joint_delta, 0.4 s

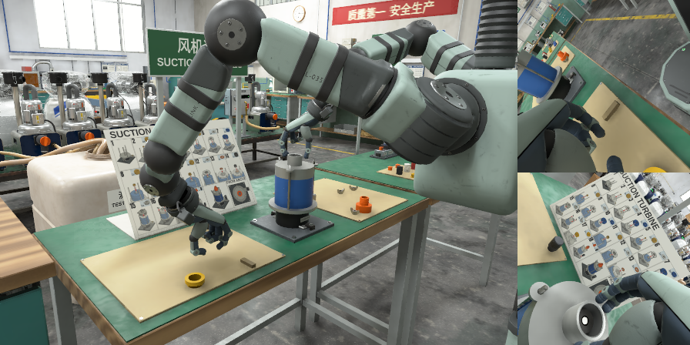R joints 125 16 66 109 53 8 -20, 498 3 203, 1 -1 -100, 92 39 0, 46, tips 13 10 105, 20 69 106, 5 67 105, -8 35 49. L joints 128 38 -16 93 -29 -48 -113, 414 351 57, 0 0 -100, 4 100 0, 15, tips 14 -20 90, 14 -59 92, 6 -37 63, -8 -34 55. Torso joints 744. Base. Camera -164 769 416, 70 -67 -26, -69 -73 1

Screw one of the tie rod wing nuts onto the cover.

R525591469537497493468504t500499500i500501500m500503500r500499507 L500500500500500500501501t500500500i500500500m500500500r500500500 B500500500
